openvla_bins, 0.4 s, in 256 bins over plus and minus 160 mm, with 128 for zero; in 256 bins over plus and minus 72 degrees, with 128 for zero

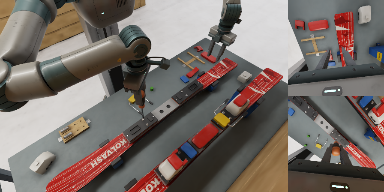R -12 10 632, 5 58 82, -31 78 -54, 29. L 412 -234 952, 4 58 81, 62 62 -48, 50. Base. Camera 801, -4 -58 -81

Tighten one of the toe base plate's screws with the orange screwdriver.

128 130 132 128 127 128 0 128 128 128 128 128 128 99 128 128 128
